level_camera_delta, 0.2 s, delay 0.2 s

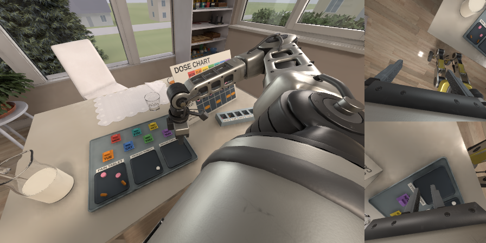R -9 412 303, 1 100 0, 19 0 -98, 28. L -360 126 -211, 0 100 0, 67 0 74, 110. Base. Head -48 46. Camera 1234, 0 72 70, 100 0 0

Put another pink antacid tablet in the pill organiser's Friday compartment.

R409500449499502501500 L500500500500500500500 B500500500
